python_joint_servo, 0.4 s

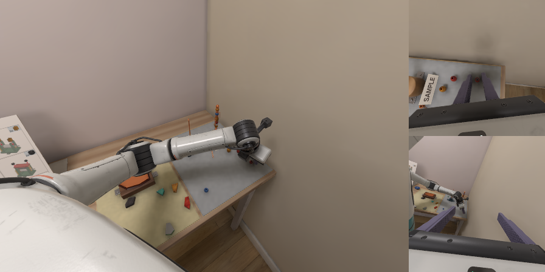R joints -5 71 82 120 -49 94 -17, 279 -335 488, 67 66 -34, 74 -62 26, 128. L joints 52 18 -60 91 -146 81 41, 585 43 29, 48 -14 -87, -28 -96 0, 29. Torso joints 346. Base. Head 28 43. Camera 144 39 519, 65 34 -68, 46 -89 0
right.servo_j([-0.085, 1.234, 1.440, 2.092, -0.858, 1.648, -0.289])
right.gripper.move(0.128)
left.servo_j([0.913, 0.319, -1.050, 1.586, -2.554, 1.413, 0.724])
left.gripper.move(0.029)
torso.move(0.346)
base.move(0.000, 0.000, 0.000)
head.move(0.482, 0.744)

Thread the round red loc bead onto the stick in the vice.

left.servo_j([0.902, 0.314, -1.058, 1.562, -2.566, 1.386, 0.720])
left.gripper.move(0.011)
